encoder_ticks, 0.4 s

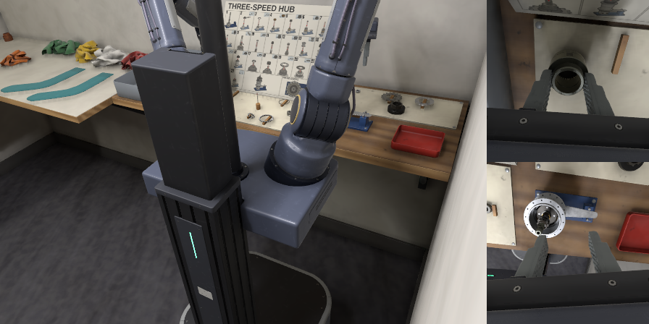R joints -29 19 -16 99 -16 69 7, 431 -164 1052, 0 0 -100, 21 -98 0, 50. L joints 26 28 7 102 -31 48 1, 435 369 893, 0 1 -100, 0 -100 -1, 38. Torso joints 518. Base. Camera -661 -476 1501, 67 46 -58, 51 -86 -9
1721,2259,1866,3171,1870,2829,2132,50,2342,2364,2128,3205,1696,2592,2056,38,518,0,0,2048

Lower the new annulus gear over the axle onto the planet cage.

1838,2261,1820,3149,1878,2798,2028,46,2341,2357,2130,3204,1699,2599,2054,0,518,0,0,2048
